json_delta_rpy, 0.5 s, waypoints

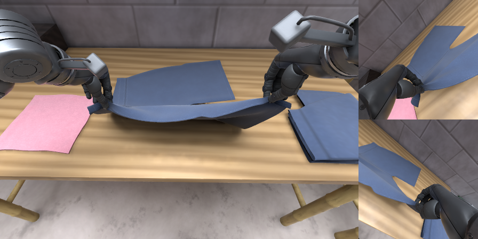R 412 -190 223, 0 0 -100, 100 -1 0, 0, tips 16 55 119, 20 67 125, 3 61 124, -13 61 121, -27 63 110. L 484 191 151, 0 0 -100, -98 18 0, 0, tips 17 -41 126, 22 -55 127, 9 -53 126, -13 -47 122, -27 -49 110. Base. Head 0 40. Camera 157 0 463, 65 0 -76, 0 -100 0

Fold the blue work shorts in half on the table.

{"right": {"position": {"x": 50.4, "y": 1.3, "z": 25.4}, "rotation": {"roll": 0.0, "pitch": 0.1, "yaw": 1.0}, "thumb": {"thumb_x": 4.8, "thumb_y": 24.9, "thumb_z": -17.6}, "index": {"index_x": -0.4, "index_y": -19.7, "index_z": -6.7}, "middle": {"middle_x": 0.9, "middle_y": -8.7, "middle_z": -3.6}, "ring": {"ring_x": 0.0, "ring_y": 0.1, "ring_z": 0.0}, "little": {"little_x": 0.1, "little_y": 0.1, "little_z": 0.0}}, "left": {"position": {"x": 20.2, "y": 2.0, "z": 11.9}, "rotation": {"roll": -0.1, "pitch": -0.2, "yaw": 4.0}, "thumb": {"thumb_x": 4.0, "thumb_y": -47.8, "thumb_z": -27.6}, "index": {"index_x": -3.0, "index_y": 29.6, "index_z": -14.3}, "middle": {"middle_x": -4.2, "middle_y": 14.8, "middle_z": -8.2}, "ring": {"ring_x": 0.1, "ring_y": 0.3, "ring_z": -0.1}, "little": {"little_x": 0.1, "little_y": 0.0, "little_z": 0.0}}}
